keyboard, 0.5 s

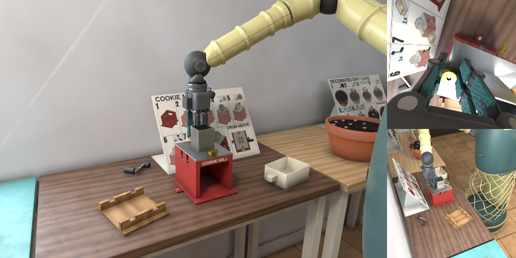R 10 308 923, -1 100 0, 51 1 -86, 26. Base. Camera 469, 0 30 95, 100 1 0

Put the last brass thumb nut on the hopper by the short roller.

> z15
